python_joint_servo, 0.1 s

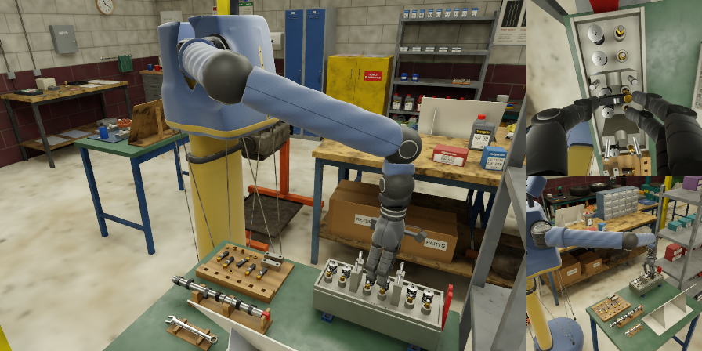R joints 92 36 -114 76 -68 7 -141, 896 -336 146, 0 1 -100, 2 -100 -1, 46, tips 0 -35 176, 15 38 178, -15 30 177. Torso joints 889. Camera 1124 -1099 763, -59 70 -41, 77 64 -2
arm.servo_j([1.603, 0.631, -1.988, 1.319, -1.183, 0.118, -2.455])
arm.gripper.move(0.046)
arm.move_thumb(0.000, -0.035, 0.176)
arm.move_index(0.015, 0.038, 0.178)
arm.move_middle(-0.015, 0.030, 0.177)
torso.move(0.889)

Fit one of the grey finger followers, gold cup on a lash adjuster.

arm.servo_j([1.598, 0.630, -1.987, 1.315, -1.181, 0.118, -2.449])
arm.gripper.move(0.031)
arm.move_thumb(0.000, -0.029, 0.175)
arm.move_index(0.015, 0.027, 0.176)
